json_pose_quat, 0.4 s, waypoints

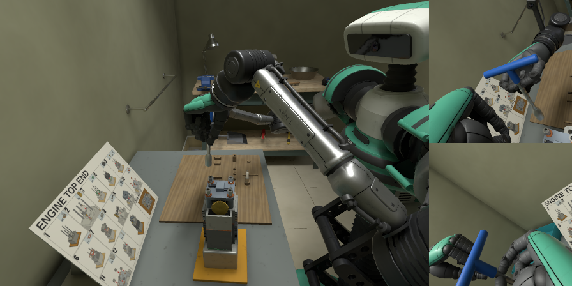R 502 58 396, -40 91 8, 92 40 -3, 0, tips 17 37 105, 19 53 107, 7 45 62, -10 43 56, -22 42 51. L 497 136 402, 11 -11 -99, -70 70 -15, 0, tips 15 -41 124, 17 -52 126, 6 -43 69, -10 -41 61, -21 -40 55. Base. Camera 435 647 646, 9 -89 -44, -100 -8 -4
{"right": {"position": [0.502, 0.058, 0.396], "rotation": [0.622, -0.379, -0.561, -0.395], "gripper": 0.000, "thumb": [0.017, 0.037, 0.105], "index": [0.019, 0.053, 0.107], "middle": [0.007, 0.045, 0.062], "ring": [-0.010, 0.043, 0.056], "little": [-0.022, 0.042, 0.051]}, "left": {"position": [0.497, 0.136, 0.402], "rotation": [0.029, -0.381, 0.921, -0.072], "gripper": 0.000, "thumb": [0.015, -0.041, 0.124], "index": [0.017, -0.052, 0.126], "middle": [0.006, -0.043, 0.069], "ring": [-0.010, -0.041, 0.061], "little": [-0.021, -0.040, 0.055]}, "base": [0.000, 0.000, 0.000]}

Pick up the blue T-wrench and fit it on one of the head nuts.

{"right": {"position": [0.502, 0.060, 0.396], "rotation": [0.621, -0.380, -0.561, -0.394], "gripper": 0.001, "thumb": [0.021, 0.056, 0.094], "index": [0.024, 0.034, 0.091], "ring": [-0.011, 0.043, 0.055], "little": [-0.021, 0.041, 0.051]}, "left": {"position": [0.497, 0.139, 0.402], "rotation": [0.029, -0.381, 0.921, -0.073], "thumb": [0.015, -0.044, 0.124], "index": [0.018, -0.048, 0.125], "middle": [0.006, -0.043, 0.068], "ring": [-0.010, -0.040, 0.062]}, "base": [-0.026, 0.073, -0.084]}
